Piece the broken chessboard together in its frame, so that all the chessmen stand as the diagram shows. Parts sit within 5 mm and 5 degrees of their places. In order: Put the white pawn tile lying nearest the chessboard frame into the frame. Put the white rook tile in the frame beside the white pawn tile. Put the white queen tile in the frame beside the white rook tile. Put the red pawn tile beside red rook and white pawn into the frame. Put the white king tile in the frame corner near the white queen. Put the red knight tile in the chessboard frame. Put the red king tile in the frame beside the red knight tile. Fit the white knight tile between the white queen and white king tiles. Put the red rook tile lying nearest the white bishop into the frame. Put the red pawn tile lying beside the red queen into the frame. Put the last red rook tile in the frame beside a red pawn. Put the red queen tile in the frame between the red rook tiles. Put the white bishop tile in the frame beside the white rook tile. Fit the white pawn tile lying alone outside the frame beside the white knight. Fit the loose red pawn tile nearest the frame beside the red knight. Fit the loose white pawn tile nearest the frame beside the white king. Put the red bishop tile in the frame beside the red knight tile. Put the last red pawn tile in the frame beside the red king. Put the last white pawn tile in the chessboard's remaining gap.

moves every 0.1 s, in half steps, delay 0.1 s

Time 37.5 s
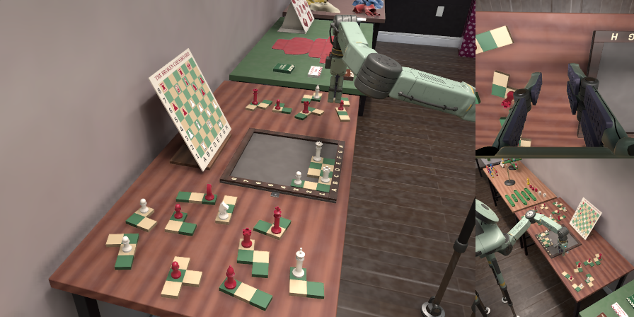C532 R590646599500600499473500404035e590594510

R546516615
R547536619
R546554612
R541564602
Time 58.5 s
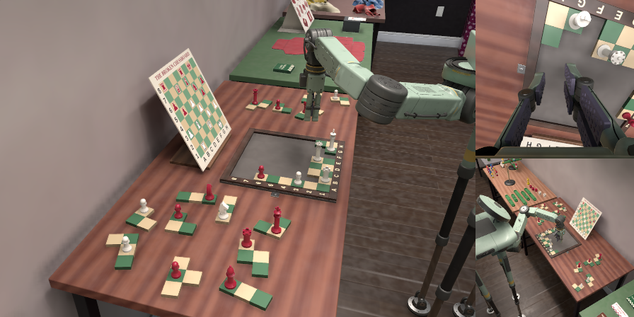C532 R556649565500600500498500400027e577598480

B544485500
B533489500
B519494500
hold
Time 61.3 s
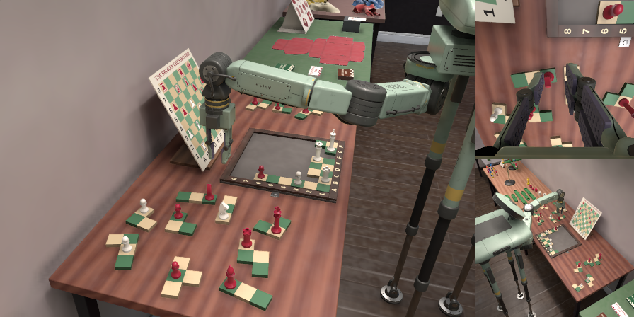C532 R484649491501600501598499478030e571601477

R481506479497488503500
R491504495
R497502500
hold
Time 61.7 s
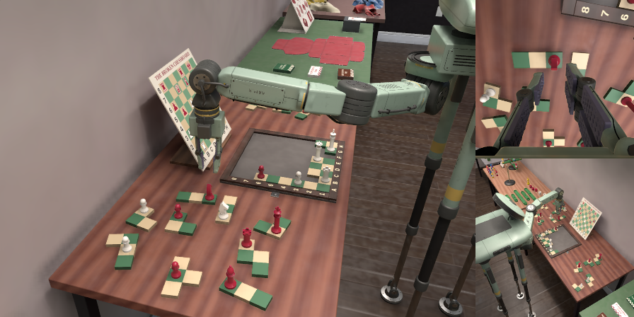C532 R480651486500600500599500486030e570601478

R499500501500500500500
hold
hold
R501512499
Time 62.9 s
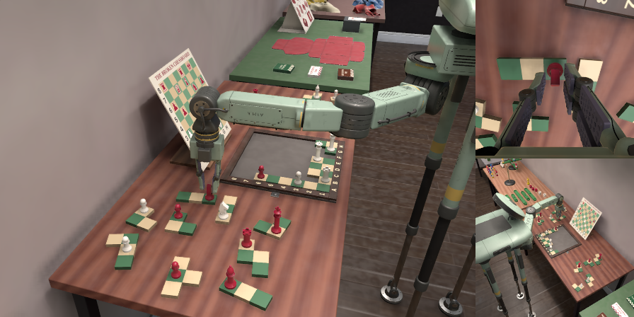C532 R480669486500600500599500487021e570611476

hold
hold
R500500500500500500479
hold
hold
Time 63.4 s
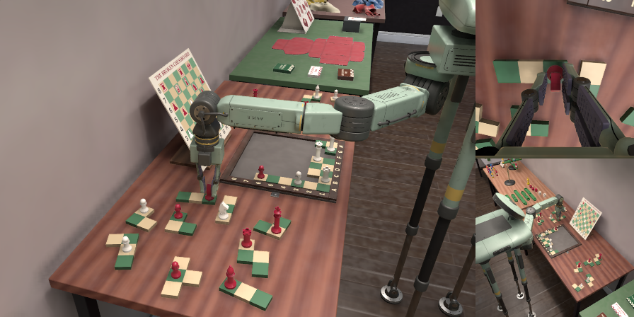C532 R480670486500600500599500487021e570611476

hold
hold
hold
hold
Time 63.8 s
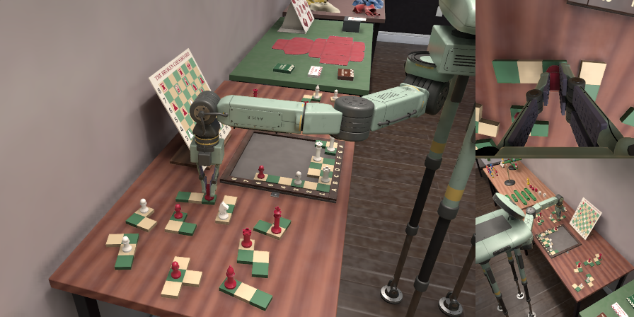C532 R480670486500600500599500487011e570611476

hold
R500496500
R500486500
R500474500
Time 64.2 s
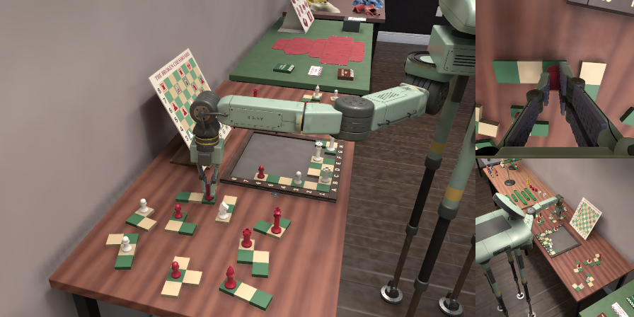C532 R480670486500600500599500487011e570611476

R500458500
R501448501
R500452500
R500470500
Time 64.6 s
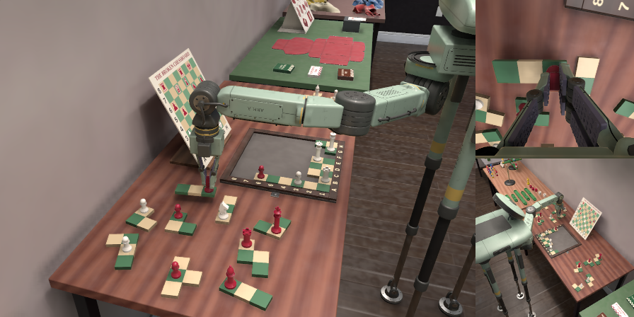C532 R480661486500600500599500487011e570606477

R500484500
hold
hold
hold
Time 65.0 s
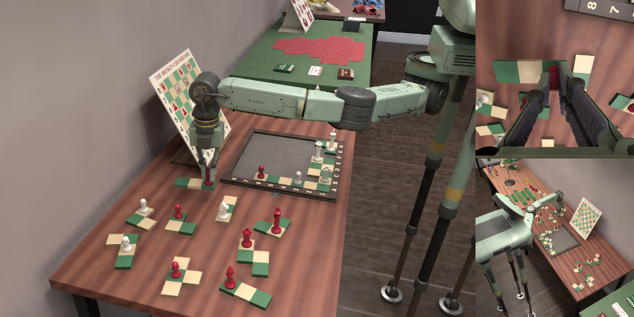C532 R480658486500600500599500487011e570605477

hold
R502498504500494500500
R509496511500486500500
R521490528500468500500
R532484541500448500500
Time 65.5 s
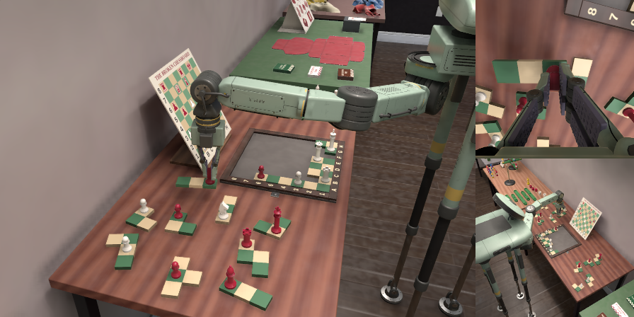C532 R482657489500600500600500499011e571604475

R541480555500432500500
R546480562501424499500
R547482566501418499500
R549484565501416499500
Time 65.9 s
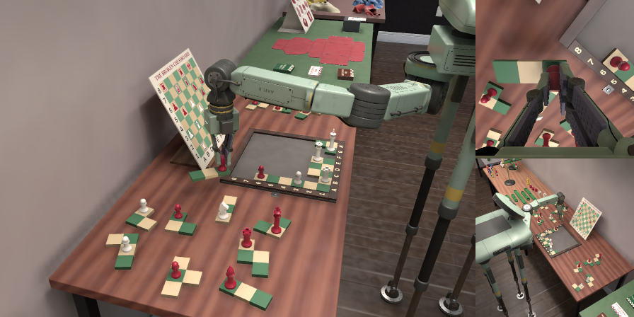C532 R492653501500600500586500551011e576599471

R549490565501418499500
R549496565501420499500
R549498568500416500500
R549500565500416500500
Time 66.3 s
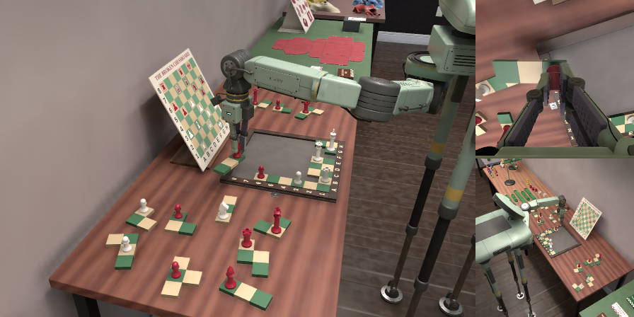C532 R501652514500600500548500588011e579596470

R547500564501418499500
R547500564501420499500
R547498566501420499500e502482507
R549500565500420500500e494504503
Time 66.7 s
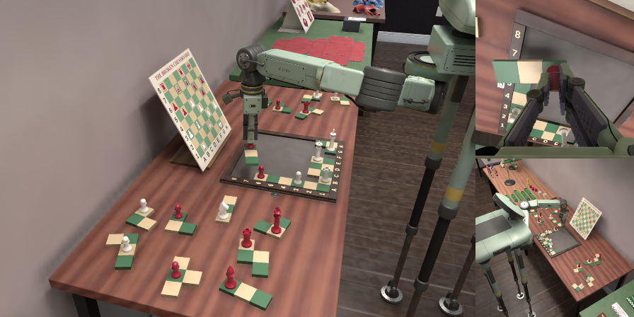C532 R513652530500600500481500598011e581589471

R547506564500418500500
R547516564501418499500e489502509
R549528565501418499500e482514510
R547542566500418500500e481510515
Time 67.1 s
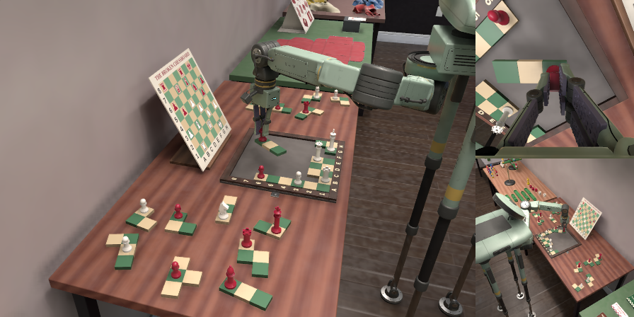C532 R523655544500600500429500570011e579590473

R541544558500426500500
R537538548500438500500
R525524532501458499500
R512512517501478499500
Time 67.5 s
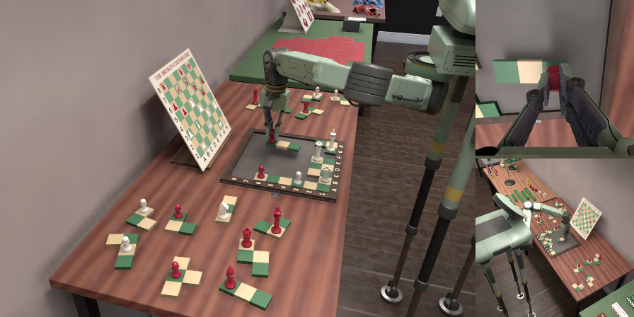C532 R531663554500600499405500532011e575589477

R504504507501490499500
hold
hold
R500506500
R500512500
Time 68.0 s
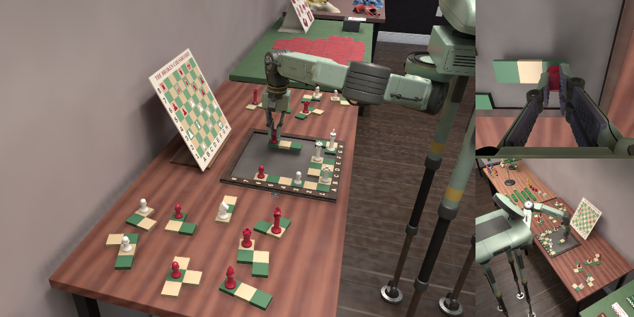C532 R531664555501600500404500528011e575589477

R500518500
R500520500
R500516500
R500512500
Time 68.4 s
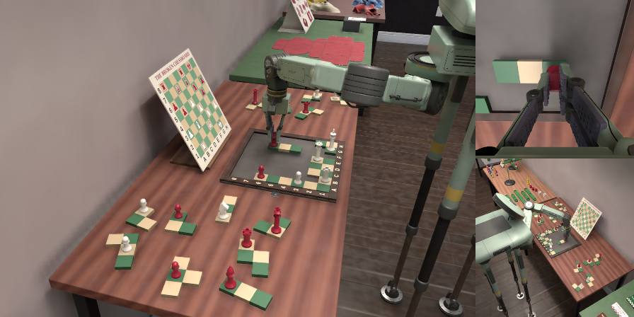C532 R531668555501600500404501528011e574591477

hold
hold
hold
R500502500500500500510
R500502500500500500508
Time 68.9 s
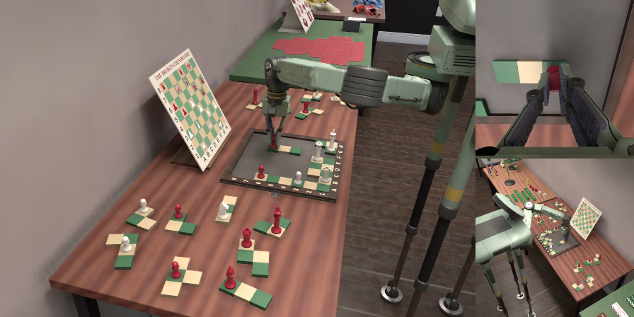C532 R531668555500600500404500528011e574591477

hold
hold
hold
hold
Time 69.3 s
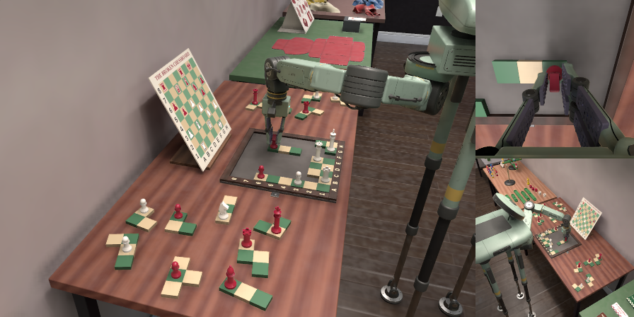C532 R531669555500600500404500528019e574591477

R500496500
R500490500
R499472499
R499450499
R498434496500502500500e510490493
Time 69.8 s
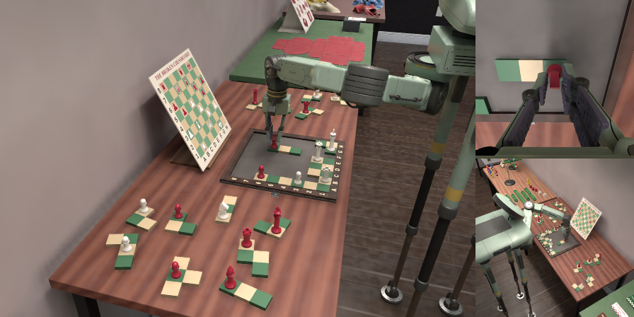C532 R531664555500600500404500528019e575588477

R500428486500506500500e509508484
R499438463500516500518e522512471
R496458431500528500500
R494476404499540499500
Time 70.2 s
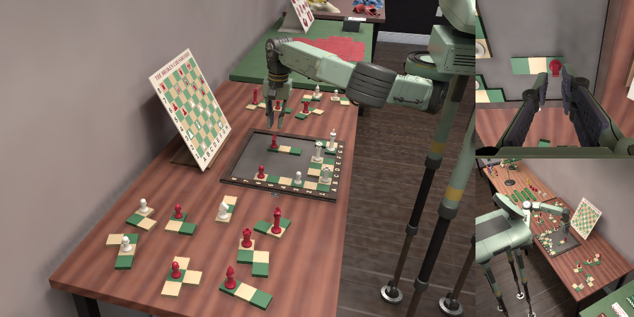C532 R531652552500600500406500533019e578589474

R494492387499548499500
R495500380500552500500
R495500377500552500500
R493500376500552500500
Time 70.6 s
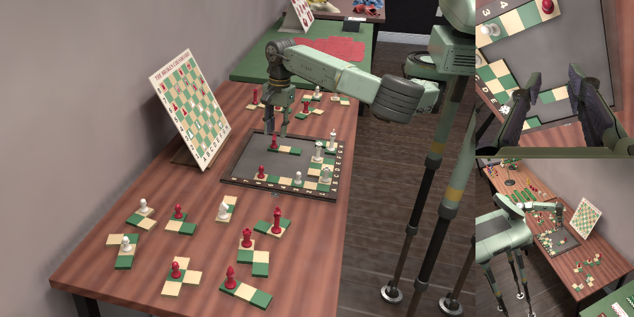C532 R530648525500600500425500567037e595595459

R493502376499552499500
R492502377497552500500
R493500376499554501500e550528473
R493500376499554501500e543530477
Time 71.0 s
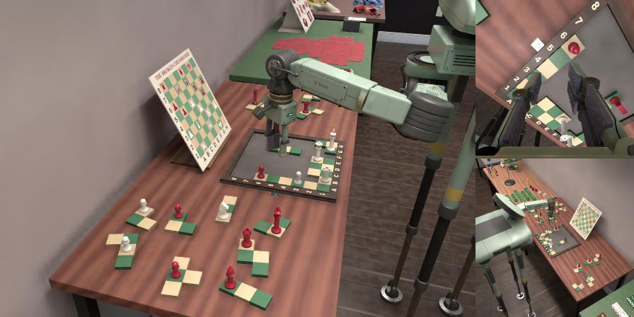C532 R528649498500600500456500590037e607601452

R495502377500554500500e539508485
R495508377499554499500e536488490
R493512379499552501500e529496492
R494514387499548501500
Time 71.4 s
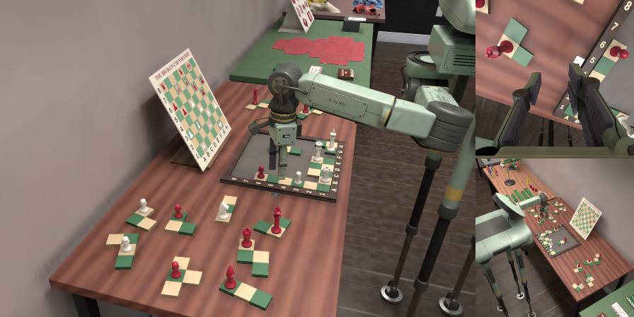C532 R528650471501600501494499600037e614602449

R494516398499544501500
R495514427497534500500
R496510458497520500500
R497504483
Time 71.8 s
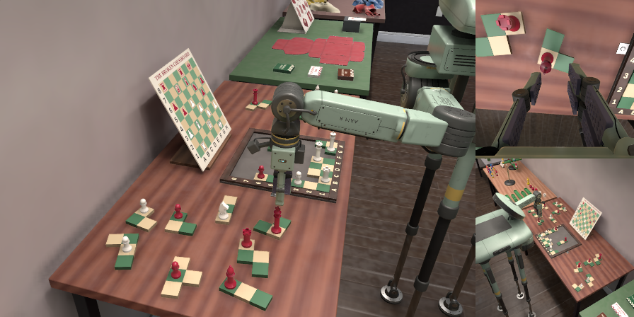C532 R527653452500600501522499598037e616605448

R498500496499502501500
hold
hold
hold
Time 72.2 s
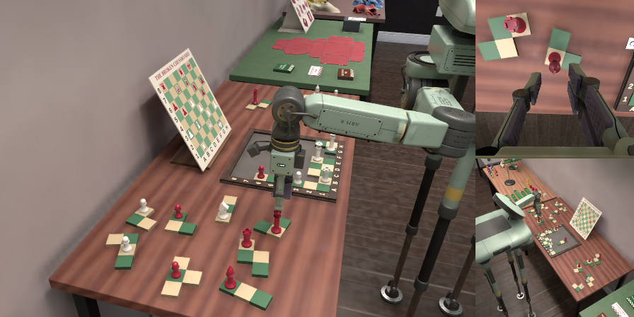C532 R526653451500600500524500597037e616605448

R500514500
R500532500
R500546500
R500550500500500500491
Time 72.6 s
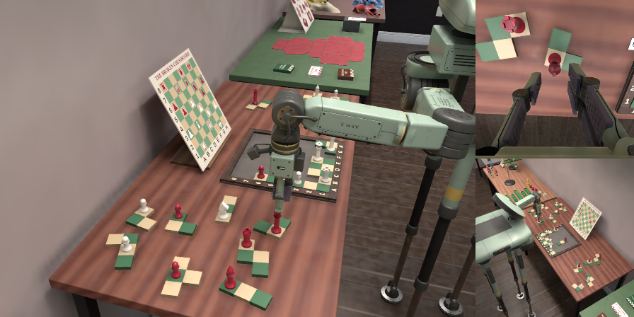C532 R526657451500600500524500597037e616608448

R499542501
R500530500
R500516500
hold
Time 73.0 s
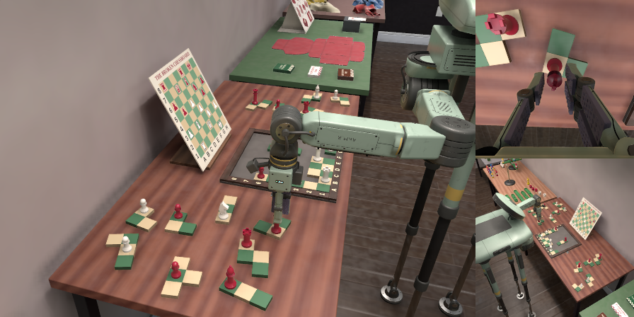C532 R526665451500600500524500597028e616611447

hold
R500498500500500500472
hold
hold
hold
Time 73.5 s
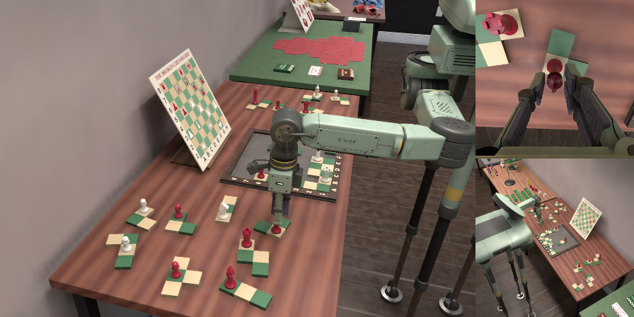C532 R526665451500600500524500597021e616611447

hold
hold
hold
hold
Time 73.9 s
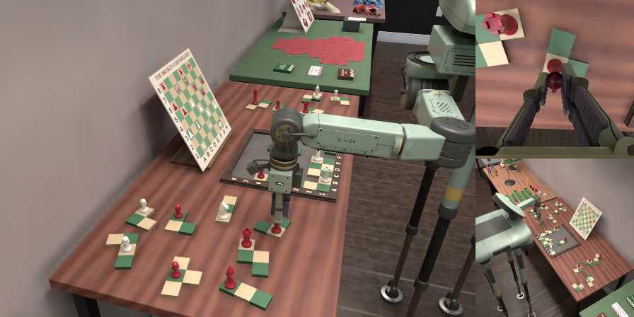C532 R526665451500600500524500597017e616611447

R500498500
R500488500
R500474500
R500458500
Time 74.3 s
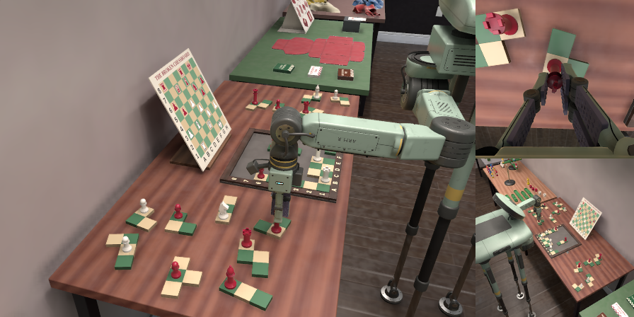C532 R526665451500600500524500597017e616611447

R500450500
R500456500
R500468500
R500484500
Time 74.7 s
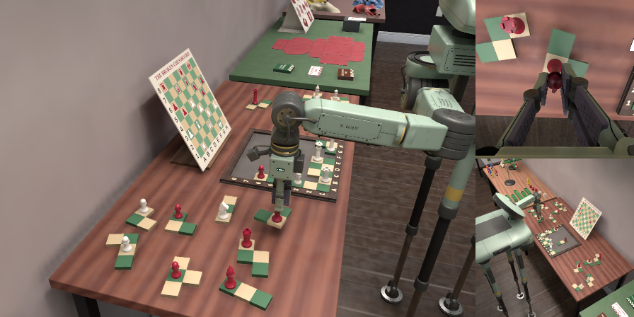C532 R526654451500600500524500597017e616605448

hold
hold
hold
R500496508500502500500
R498488523500508500500
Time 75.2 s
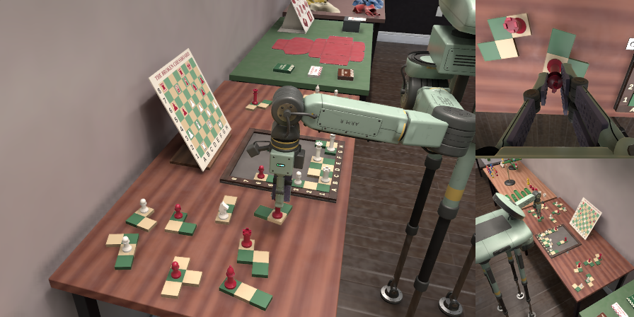C532 R526653451500600500524500597017e616605448

R495472555500518500500
R493458587500528500500
R491448612500538500500e472454518
R490450625501542499500e467448524
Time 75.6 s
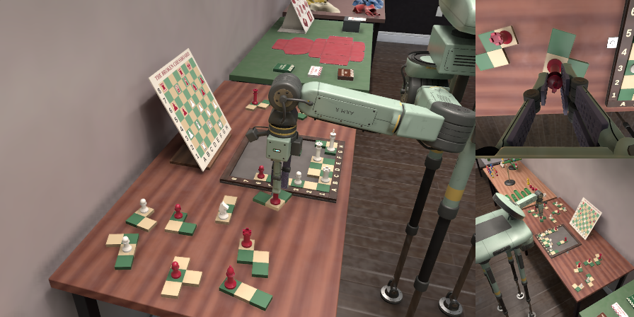C532 R525646465499600500540501592017e612599450

R490464630501542499500
R489478635500544500500
R489490635500546500500
R490496630501544499500
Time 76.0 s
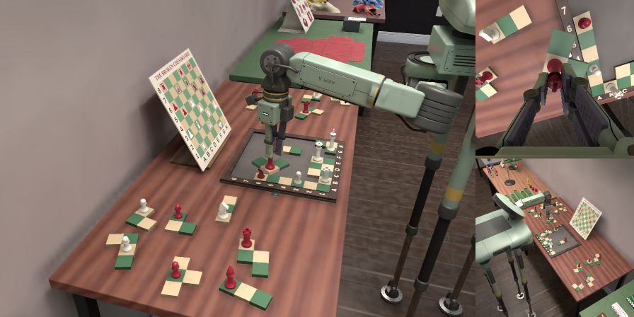C532 R522639494500600499567501574017e601593456

R488500629503542500500
R487500633503544500500
R489500635500544500500
R490500633500544500500
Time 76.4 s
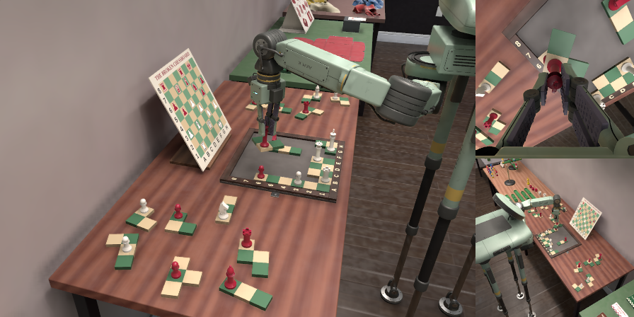C532 R520639518500600500585500552017e590593463

R488500629501544501500
R488500626503544500500
R490506628503542500500
R489516619501538501500
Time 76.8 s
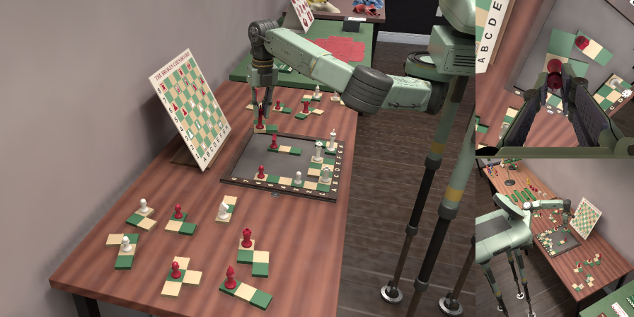C532 R518639550501600500599500517017e570592482

R491538591501530501500
R495562561501520501500
R497574527501510501500
R499574510
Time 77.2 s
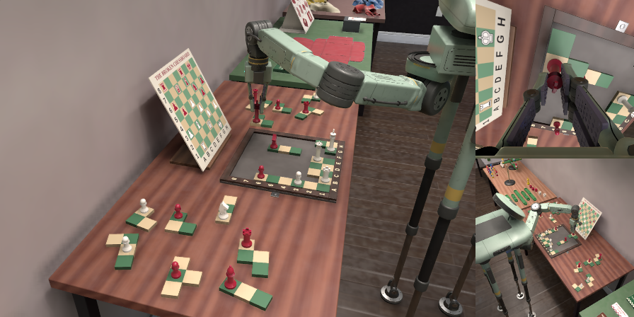C532 R516649568500600500600500498017e562598491

R500552500
R500526497
R501510499
R500502500
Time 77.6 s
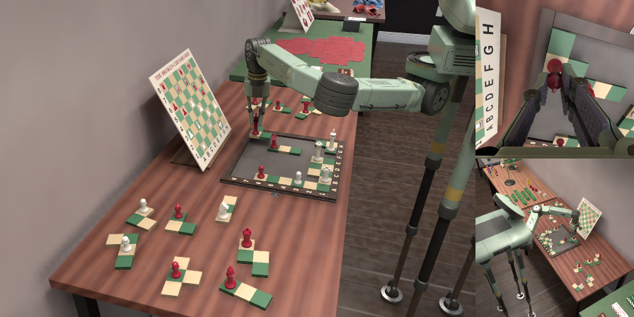C532 R516659568500600500600500497017e561602490

hold
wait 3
R501506501
R503512500
R503518500
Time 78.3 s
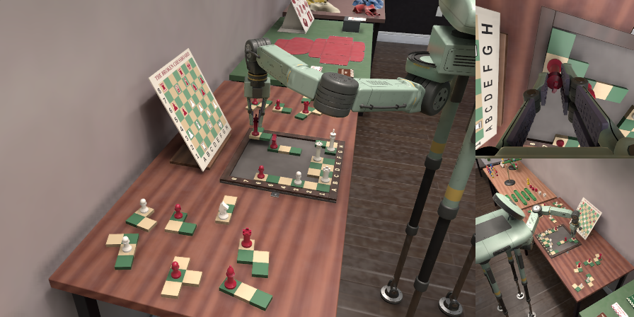C532 R516659569500600500600500497017e561602490

R500520500
R499516501
R499512504
hold
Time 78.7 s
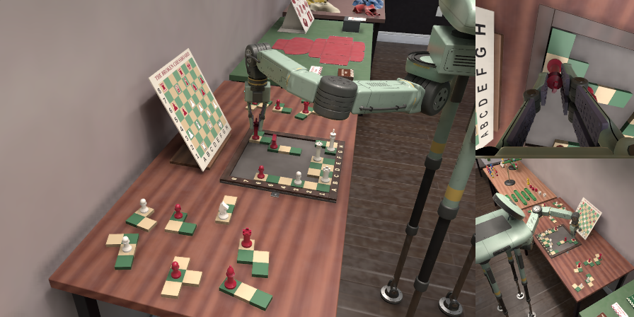C532 R516663569500600500600500497017e561604490

hold
hold
R500500500500500500510
hold
hold
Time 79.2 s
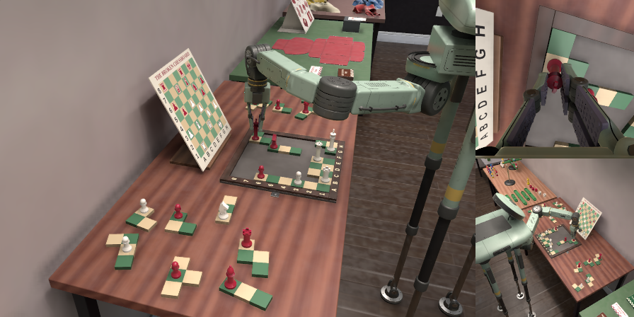C532 R516663569500600500600500497017e561604490

hold
hold
hold
R500496500
R500490500
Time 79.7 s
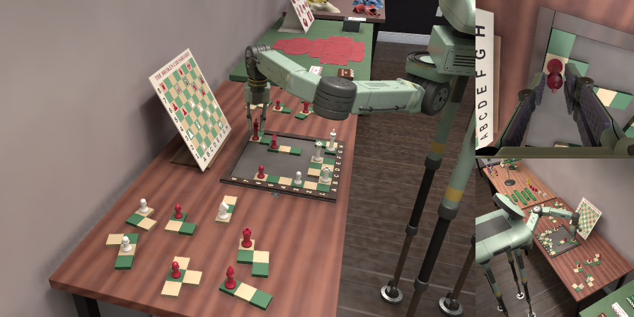C532 R516663569500600500600500497027e561604490

R500472500
R500448500
R500430494500498500500
R498422487500496500500
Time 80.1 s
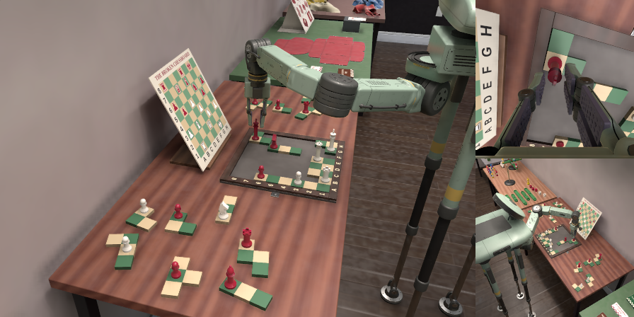C532 R516655569500600500600500497027e562599490

R490432466500488500503
R484456435500476500500
R477478407499464499500
R472492386499456499500
